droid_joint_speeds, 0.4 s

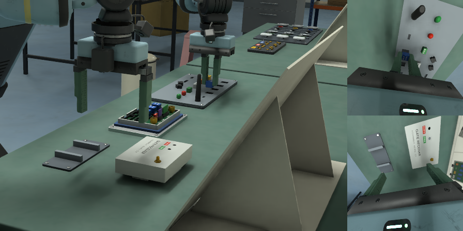R joints 133 39 -96 78 -82 92 -54, 610 -268 114, 1 0 -100, 100 5 1, 109. L joints 132 48 -105 91 -84 81 -46, 570 301 44, 1 0 -100, -100 -5 -1, 18. Torso joints 326. Base. Camera 1104 -1095 412, -39 87 -30, 90 43 5

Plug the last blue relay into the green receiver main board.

[0.00, 0.00, 0.00, 0.00, 0.00, 0.00, 0.00, 0.01, 0.25, -0.23, 0.07, 0.02, 0.20, 0.21, 0.24, 1.00, 0.001, 0.000, 0.000, 0.000]
